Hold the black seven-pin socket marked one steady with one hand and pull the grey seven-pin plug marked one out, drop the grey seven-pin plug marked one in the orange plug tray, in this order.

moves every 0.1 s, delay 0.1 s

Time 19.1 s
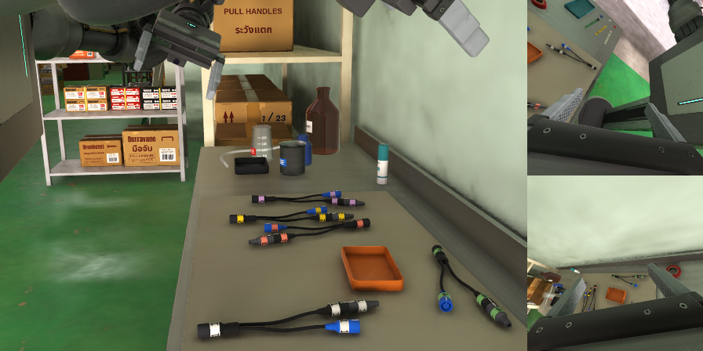C515 R541500389567550555542536417110e491485294 L465521470493558419411459479110e432508570

hold
B500500495
B500500483
B500500467
R500500497 B500500451
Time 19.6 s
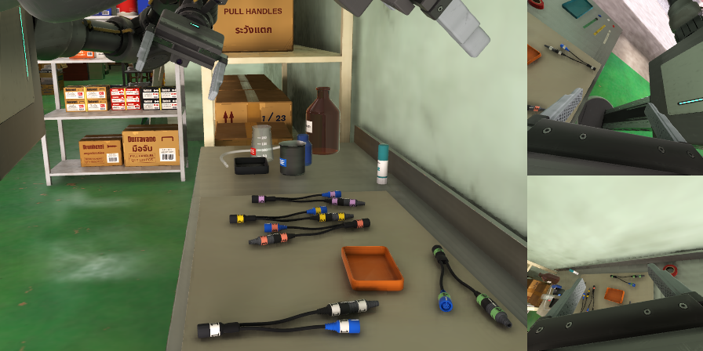C515 R540500384569550553539536415110e488485292 L466521468490558419411459481110e435508569

L501500497 B500500440
R499500497 B500500433
B500500431
B500500433
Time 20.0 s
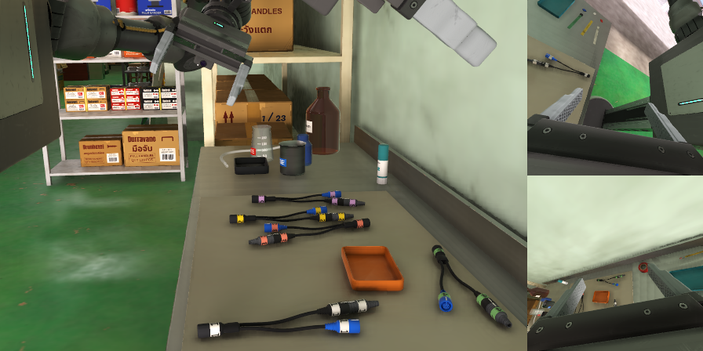C515 R532500357577550540523536410110e466485277 L475521452476558422409459498110e460508559

B500500438
B500500450
B500500464
R501500502 B500500480
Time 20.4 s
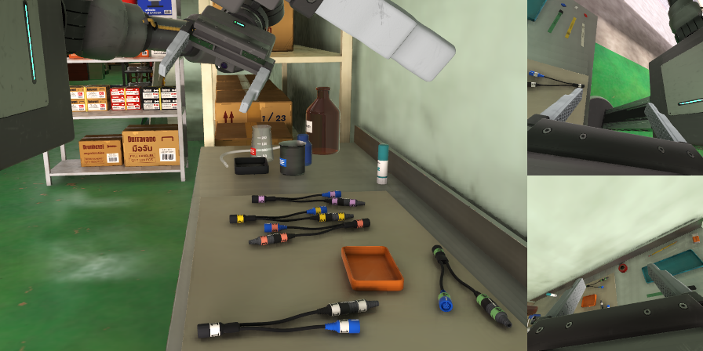C515 R518500332583549525507536407110e435485264 L479521436462558428410459514110e487508542

L500500503
R501500503
hold
hold
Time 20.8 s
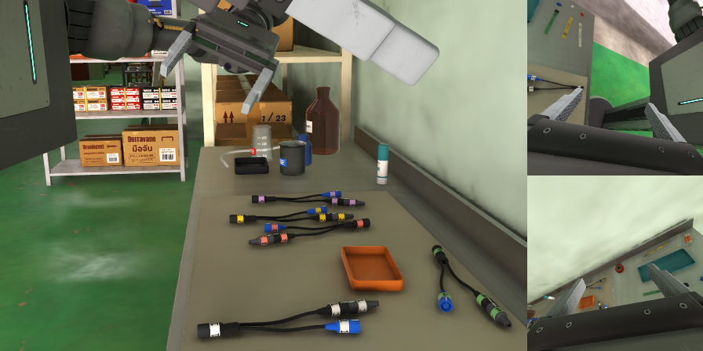C515 R517500331583550524505536407110e434485264 L480521436461558428410459515110e489508541

hold
R500503505499500501500 L503502498503498502500
R500507514498499501487 L507505498506496504487
R500515528496498503500e522484513 L516510495511493508500
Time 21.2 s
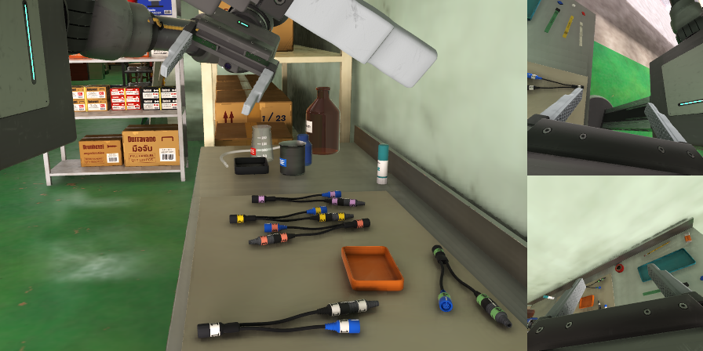C515 R517501333583550524505535407110e434485264 L480521435462559429411457513110e489508540

R499522539494497504472e529472521 L523515493516489512472e519488478
R498529548493497505500e538459532 L530519490521485514500e521476476
R496534554492497506472e546456543 L534522489524482515484e521467474
R495536557492496506500e549456554 L537523488525480514500e521463470
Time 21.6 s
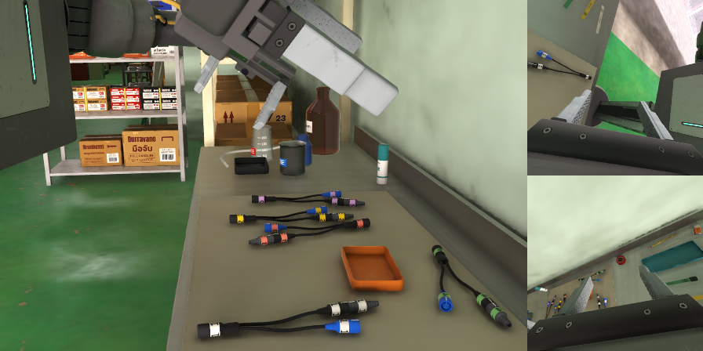C515 R517510348579556523507529404075e446476272 L490527432462568437419443488075e495503533

R495537556492496506484e548460563 L538525488525479513484e520463467
R495539556492496506500e548470568 L539526487525477512500e519462463
R495540555493496506484e546482574 L539527487525476511484e517465459
R496541554493496506500e542494574 L538528488525476510500e516470455
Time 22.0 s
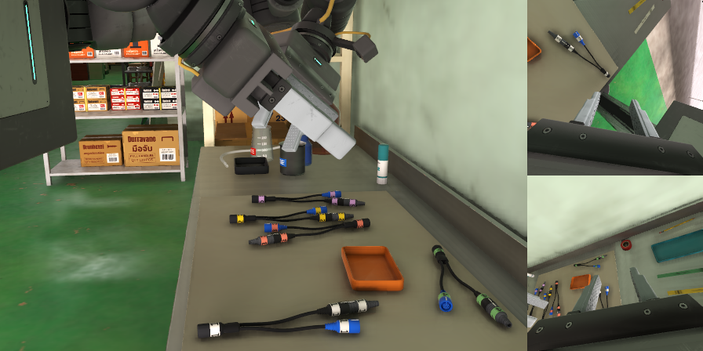C515 R515525370573565520511519402045e465460296 L505537428464579451440440447045e503489520

R496542553493496506490e535495576 L538530488524475508490e515477451
R496544552493495506500e529504574 L537531488524474507500e513483448
R496545551493495506500e525515568 L535533489524474505500e512489446
R497548548494495506500e522529559 L532535489523474504500e509493444
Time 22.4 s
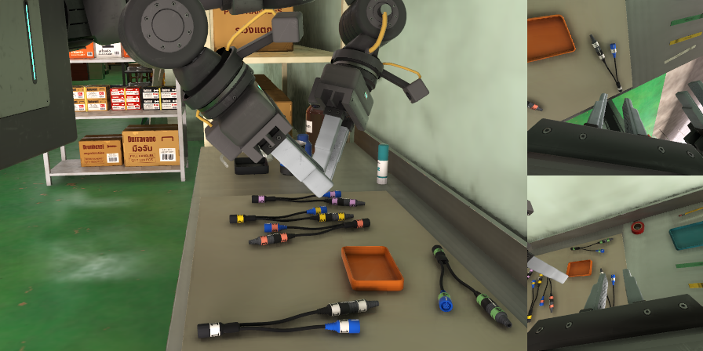C515 R514542391567572518515510402028e479459325 L519549423467589467470457415028e509480502

R499549545494495506500e519535552 L530537489523473503500e507499444
R501551540494495506500e515539544 L526538491522473501500e504503446
R503550534494495506500 L520539492520474500500e502509450
R504544525495496505500 L513536495517479499500
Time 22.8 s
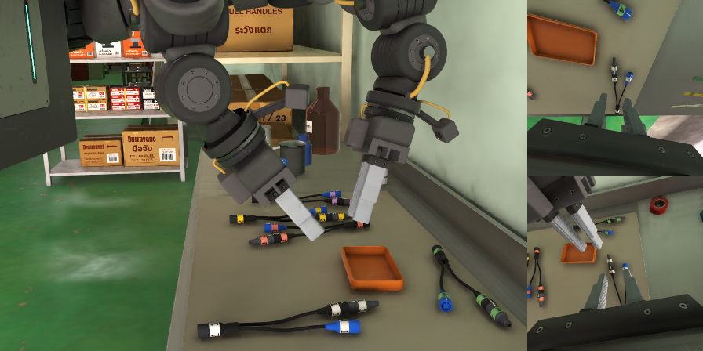C515 R514562408560579515521503402028e487471347 L530563420472595484505485401028e512479480

R505535516497496503500 L507531497513483499500
R504525508 L502523498507490499500
R503516503 L499516498503496499500
R502507501500500500500 L499508499
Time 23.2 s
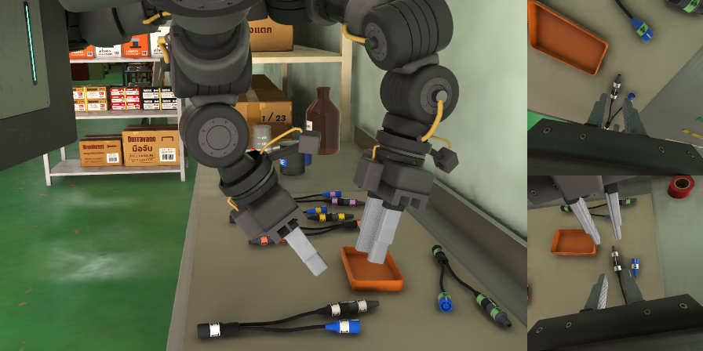C515 R516575414556582514525500403028e489484354 L533574419474596493525500403028e512485468

hold
R500500500
hold
hold
R502504499 L499504499
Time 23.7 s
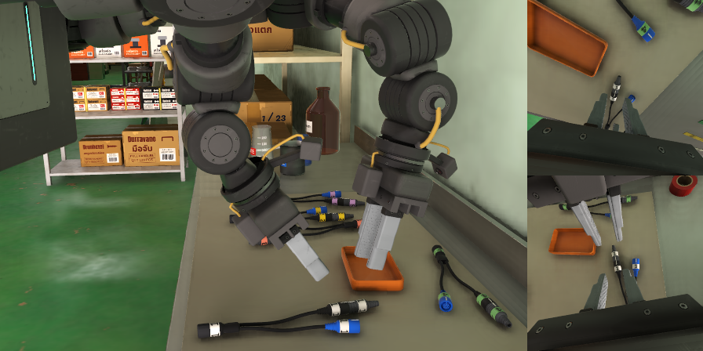C515 R516576414556582514525500403028e490485354 L533576419475597494525500403028e512486467

R504510500 L498508499
R508519500 L497516498
R510524501 L497521497
R511524501 L497523497
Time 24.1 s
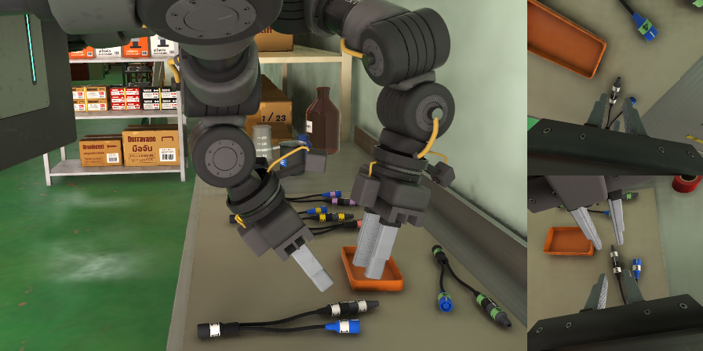C515 R518581414556582514525500403028e490489354 L532580418475597494525500403028e513488467

R509520502 L497521498
R506515501 L497518499
R504511501 L496515500
R503508501 L497511500
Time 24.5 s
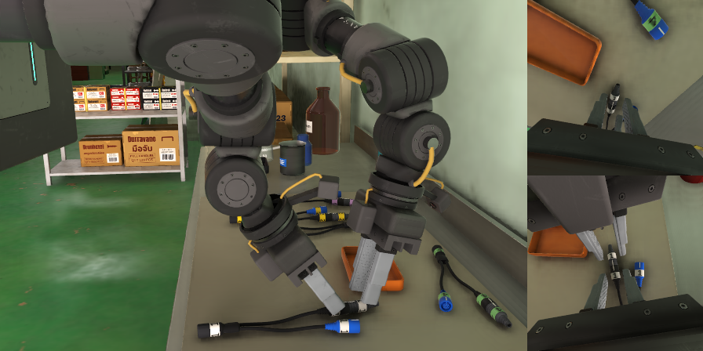C515 R522589415556582514525500403028e490496354 L531588417475597494525500403028e513494465

R503506501 L498509499
L499507499
L499505499
R500500500
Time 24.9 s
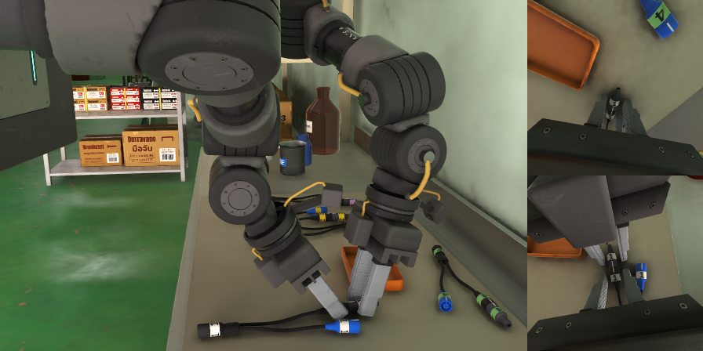C515 R523591415556582514525500403028e490498354 L530592417475597494525500403028e513497465

hold
R500500500500500500472
hold
hold
hold
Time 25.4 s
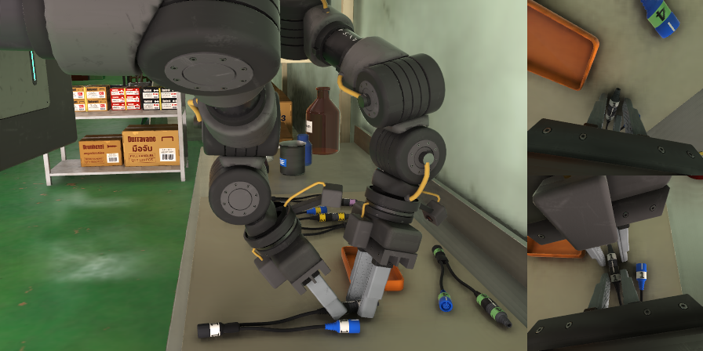C515 R523591415556582514525500403017e490498354 L530592417475597494525500403028e513497465

L500500500500500500472
hold
hold
hold
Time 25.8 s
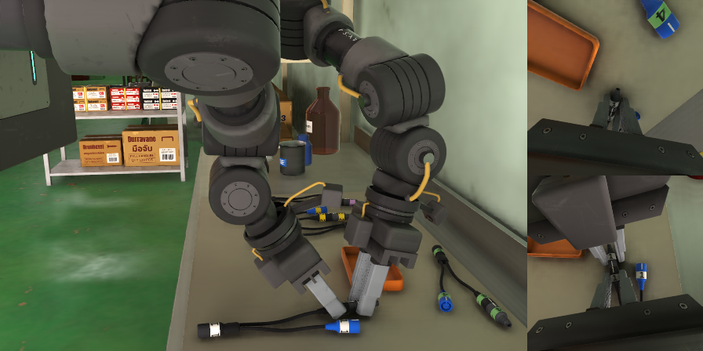C515 R523591415556582514525500403016e490498354 L530592417475597494525500403015e513497465

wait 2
R500502500 L502500500
R500504500 L505500501
R499505500 L509500502
L513500503
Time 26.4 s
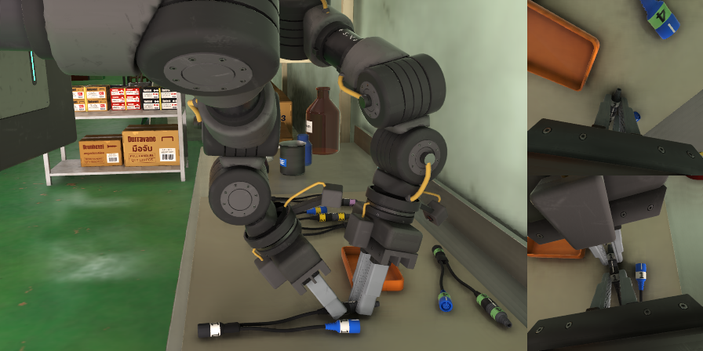C515 R523591415556582514524500403016e490498354 L531592417474596494524500403015e512497465

L517499504
L520497505
L519489505
L514481504
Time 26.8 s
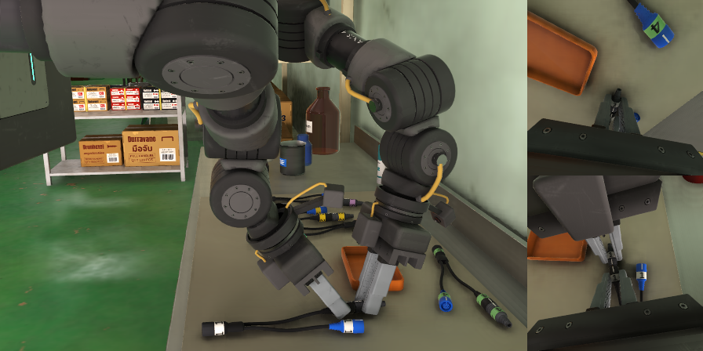C515 R524591415558580515524500403016e490498354 L535591418474596494525500403015e512497462

R495502500 L504482501
R495500500 L500486501
hold
hold
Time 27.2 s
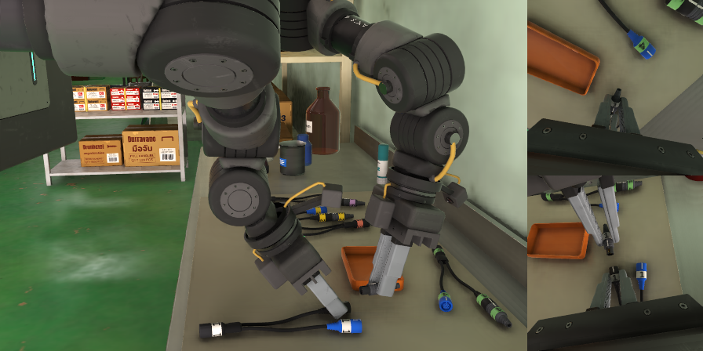C515 R523591415556581515525500403016e490498354 L537585419475597494525500403015e512493462

hold
hold
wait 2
R500500499500500500515 L500496501500497499500
R500499499500500500508 L500491503500493498500
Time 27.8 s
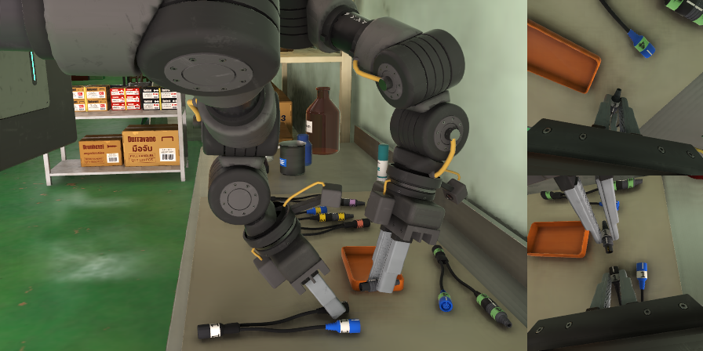C515 R522591415556582515525500403016e490498354 L537585419475597494525500403015e512493462

R499495499e500493501 L501485507501487495500
R497488500 L501482513501482493500
R492476498 L502481518500475491500
R488466497500500500531 L502484523499471490500
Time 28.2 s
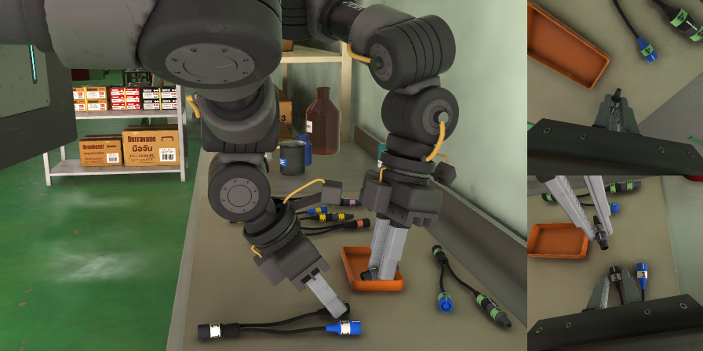C515 R522589415556582515525500403024e490496354 L538580421482598492539499408015e513490472

R485459494 L502488525499469489500e497496552
R483458492 L502492525498470489500e494497547
R483463490 L502497525497470488500
R484472490 L502500526497470488500
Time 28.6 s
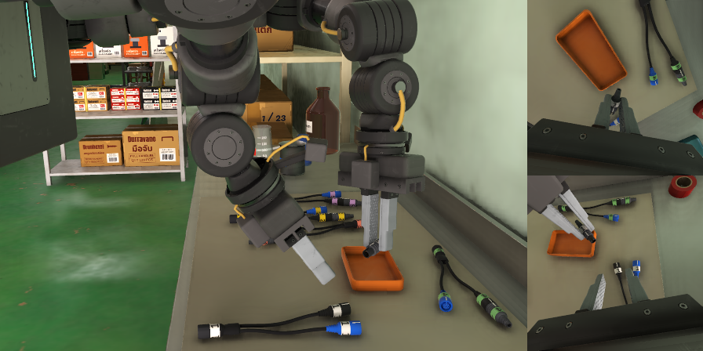C515 R517574413556582515525501403044e490484352 L539575431501599486571490431015e512488492

R489480493 L503502527496472488500
R492489495 L502507526495475489500
R496495498 L502510522495479490500
L501512517496483492500
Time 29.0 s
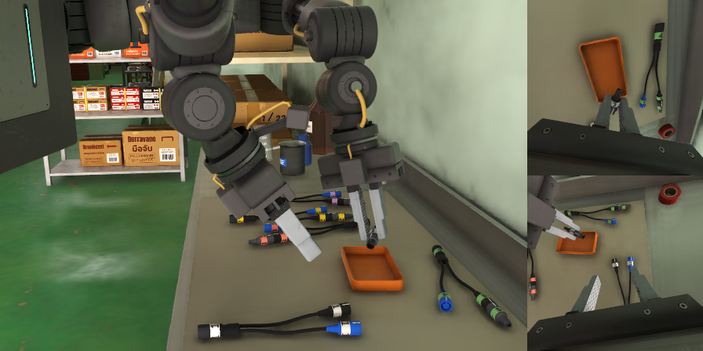C515 R512566410556582515525501403055e488477350 L540576441522596485589474463015e509491507

L501511511498489495500
L500510507499494497500
hold
L499503501
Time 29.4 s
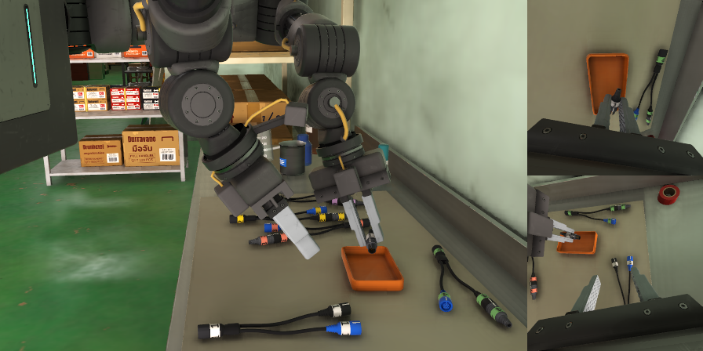C515 R512565410556582515525500403055e488476350 L540580446533594486591465480015e507495512

hold
hold
hold
hold
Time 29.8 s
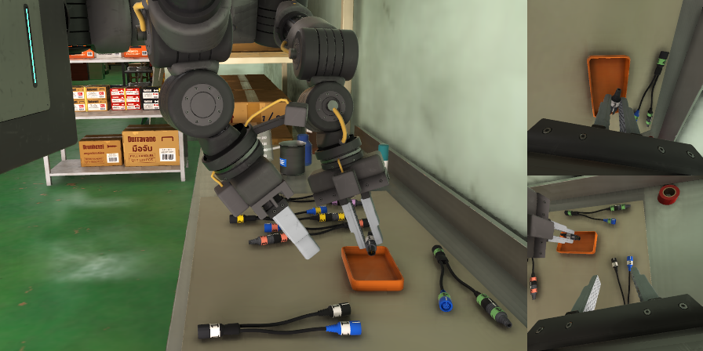C515 R512565410556582515525500403055e488476350 L540581446533593486591465480015e507496512

L500505501
L501511502
L501516502
L500516502
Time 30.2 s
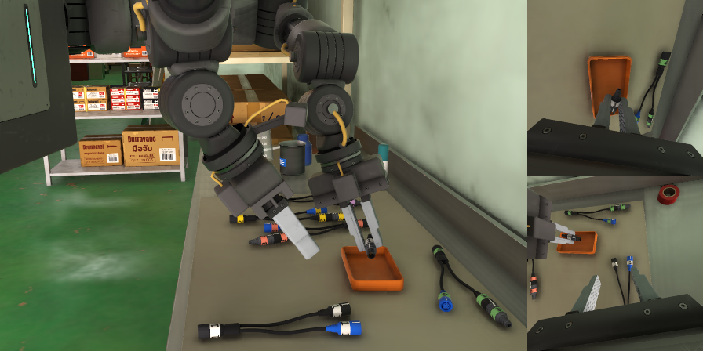C515 R511565410556582515525500403055e488476350 L540584447533593486591465480015e507498512

L499514500
L500510500
L500505500
hold
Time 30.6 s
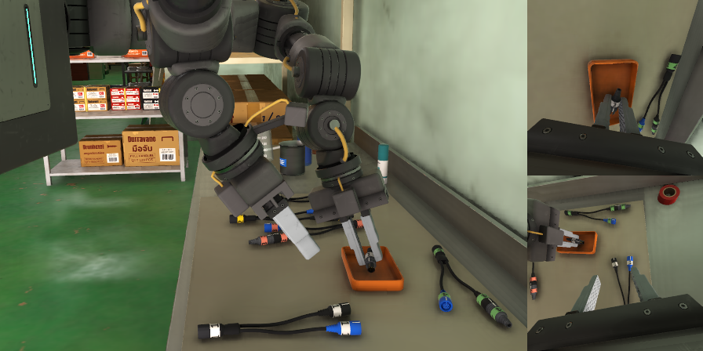C515 R512565410556582515525500403055e488476350 L540588447533593486591465480015e507501512

hold
L500500500500500500514
L500500500500500500512
hold
hold
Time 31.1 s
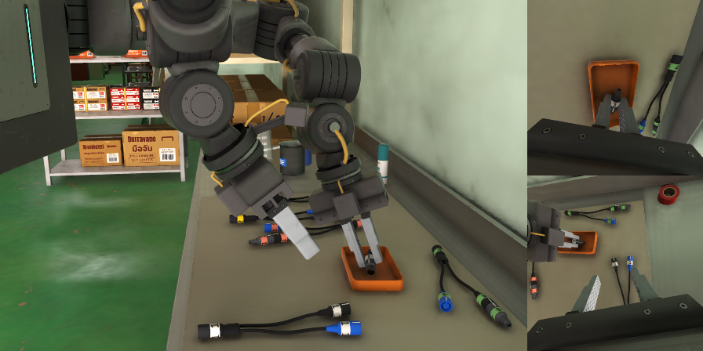C515 R512565410556582515525500403055e488476350 L540589447533593486591465480017e507501512

L499498500
L499494500
L497486500
L494474502
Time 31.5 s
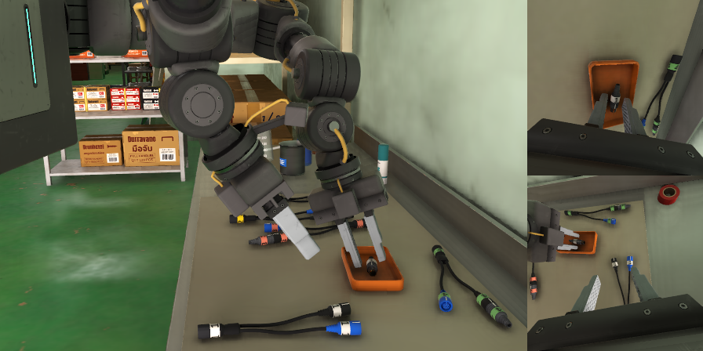C515 R512565410556582515525500403055e488476350 L540587447533593486591465480027e507500513

L490463503500500500528
L485455505e496467507
L480454506
L479461506
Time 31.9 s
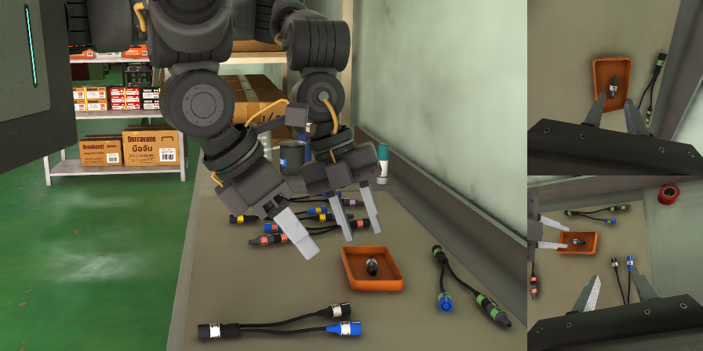C515 R512565410556582515525500403055e488476350 L536575448533593486591464480041e506492515

L480470505e494468503
L485481504e495473501
L489489503
L494496501
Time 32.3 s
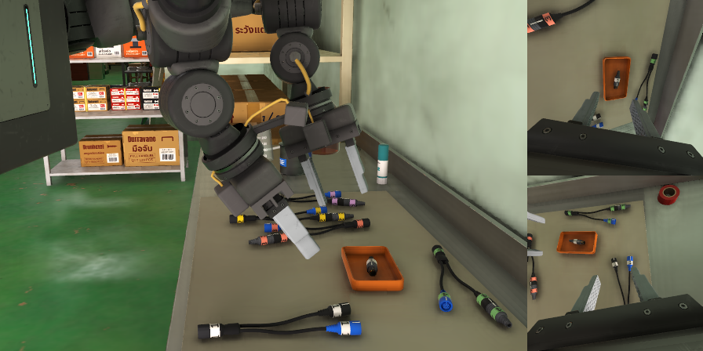C515 R512565410556582515525500403055e488476350 L528562450533593486591464480055e503479517

hold
hold
hold
hold
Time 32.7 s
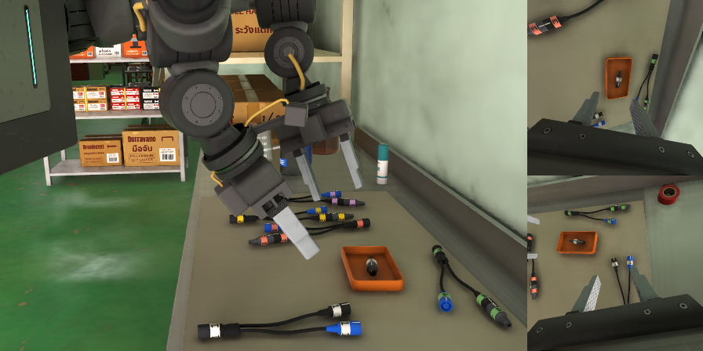C515 R512565410556582515525500403055e488476350 L528562451533593486591465480055e503479518

L500499499
hold
hold
hold
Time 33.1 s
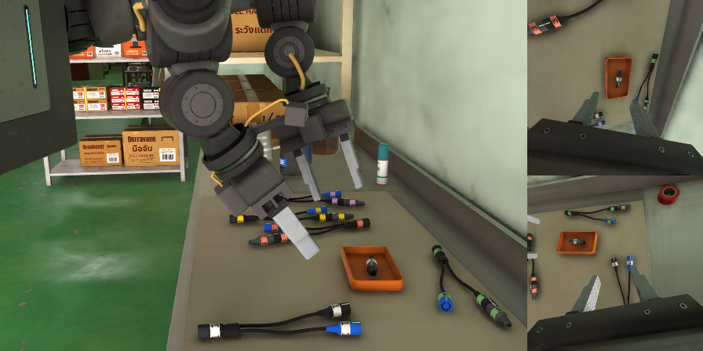C515 R512565410556582515525500403055e488476350 L528561450533593486591465480055e503479517

hold
hold
hold
hold
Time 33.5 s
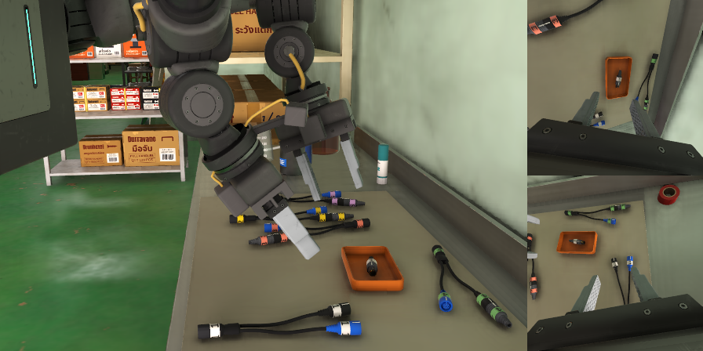C515 R512565410556582515525500403055e488476350 L528561450533593486591465480055e503479517

done
